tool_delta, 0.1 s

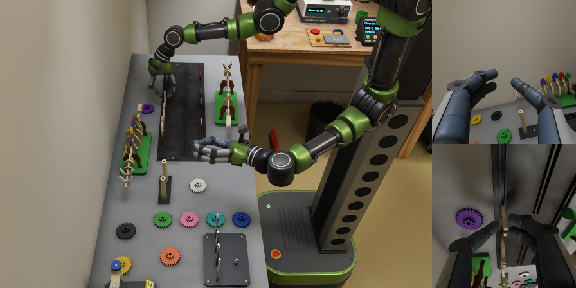R -153 1023 1256, 12 97 -19, 98 -9 16, 15, tips 0 -16 145, 12 16 146, -12 15 147. L -9 818 779, -99 -12 1, -3 34 94, 22, tips 0 20 145, 12 -19 147, -12 -19 147. Base. Camera 1945, 4 72 70, 100 -5 0

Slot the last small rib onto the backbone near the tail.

R501500505500500500491t500505500i500495500m500495500 L500500500500500500499t500500500i500500500m500500500 B500500500
